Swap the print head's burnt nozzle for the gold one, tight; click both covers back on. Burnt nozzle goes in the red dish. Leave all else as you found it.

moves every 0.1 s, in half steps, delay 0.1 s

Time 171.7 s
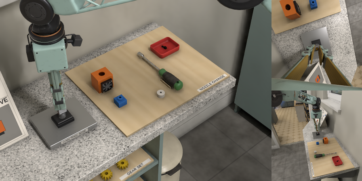C545 R443740480500600500528500404017e556624461

R500500500500424500500
R500500500500426500500
R500500500500426500500
R500500500500426500500
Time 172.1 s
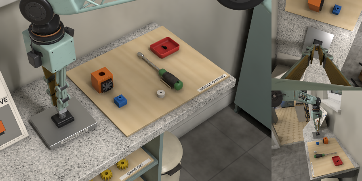C545 R443739480500600500576500435017e555625461

R500500500500424500500
R500500500500424500500
R500500500500424500500
R500500500500426500500
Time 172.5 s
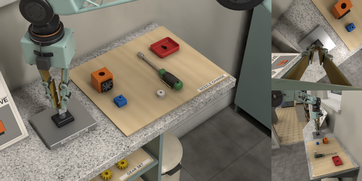C545 R443740480500600500599500488017e555625461

R500500500500426500500
R500500500500428500500
R502500499500440500500
R500500500500458500500
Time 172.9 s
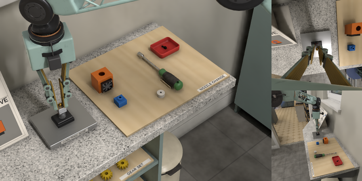C545 R443739480500600500590500543017e555625461

R500500500500478500500
hold
hold
R500500500500500500483
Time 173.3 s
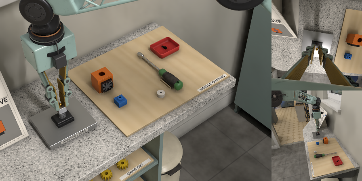C545 R443740480500600500580500560017e555625461

hold
hold
hold
hold
hold
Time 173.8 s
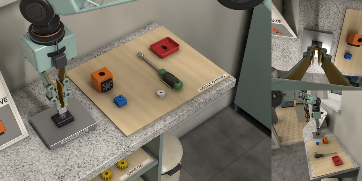C545 R443740480500600500580500560009e555625461

R500500500500504500500
R500500500500522500500
R500500500500542500500
R500500500500560500500
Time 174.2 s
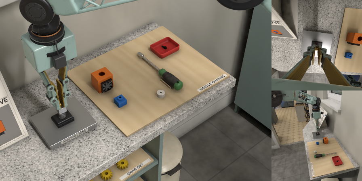C545 R443740480500600500584500555008e555625461

R500500500500570500500
R499500498500574500500
R499500498500574500500
R497500499500576500500
